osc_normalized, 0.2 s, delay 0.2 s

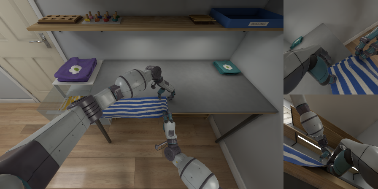R 583 -164 819, 100 5 -7, 7 0 100, 0, tips 19 38 153, 29 54 152, 6 55 151. L 716 -179 824, -2 4 -100, 2 100 4, 50, tips 22 -23 153, 30 -93 155, 6 -93 154. Base. Head 0 49. Camera 163 1 1492, 66 0 -75, 0 -100 0

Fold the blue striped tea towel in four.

[0.000, 0.000, 0.000, 0.000, 0.000, 0.000, 1.00, 0.000, 0.000, 0.000, 0.000, 0.000, 0.000, 0.000, 0.000, 0.000, 0.000, 0.000, 0.000, 0.000, 0.000, 0.000, 0.18, 0.000, -0.006, 0.000, 0.000, 0.006, -0.001, 0.000, 0.000, 0.000, 0.000, 0.000, 0.000, 0.000, 0.000]
